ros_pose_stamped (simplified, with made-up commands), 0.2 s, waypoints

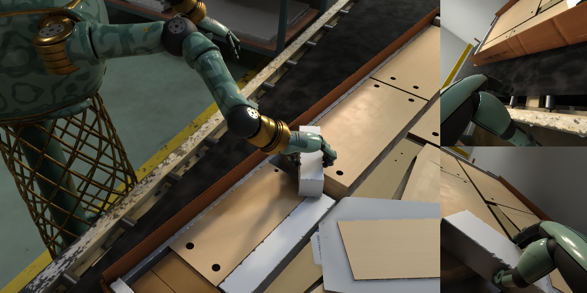R 532 -392 104, 32 16 -93, 92 -30 26, 45, tips 14 10 105, 18 68 106, 3 67 105. L 409 -35 154, 0 0 -100, -100 0 0, 81, tips 13 10 103, 18 -89 104, 3 -89 105. Camera 239 -940 688, 14 73 -67, 98 -20 -1
right_pose: {position: {x: 0.5320, y: -0.3916, z: 0.1040}, orientation: {x: 0.785, y: 0.592, z: 0.180, w: 0.031}}
right_gripper: {position: 0.0447}
right_thumb: {thumb_x: 0.0139, thumb_y: 0.0103, thumb_z: 0.1047}
right_index: {index_x: 0.0180, index_y: 0.0678, index_z: 0.1057}
right_middle: {middle_x: 0.0031, middle_y: 0.0674, middle_z: 0.1054}
left_pose: {position: {x: 0.4092, y: -0.0355, z: 0.1540}, orientation: {x: -0.707, y: 0.707, z: 0.001, w: 0.000}}
left_gripper: {position: 0.0806}
left_thumb: {thumb_x: 0.0127, thumb_y: 0.0103, thumb_z: 0.1033}
left_index: {index_x: 0.0178, index_y: -0.0890, index_z: 0.1043}
left_middle: {middle_x: 0.0035, middle_y: -0.0895, middle_z: 0.1053}

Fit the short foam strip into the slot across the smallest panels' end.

right_pose: {position: {x: 0.5325, y: -0.3919, z: 0.1029}, orientation: {x: 0.786, y: 0.591, z: 0.179, w: 0.031}}
right_gripper: {position: 0.0542}
right_thumb: {thumb_x: 0.0139, thumb_y: 0.0043, thumb_z: 0.1047}
right_index: {index_x: 0.0180, index_y: 0.0738, index_z: 0.1057}
right_middle: {middle_x: 0.0031, middle_y: 0.0734, middle_z: 0.1054}
left_pose: {position: {x: 0.4094, y: -0.0360, z: 0.1540}, orientation: {x: -0.707, y: 0.707, z: 0.002, w: 0.000}}
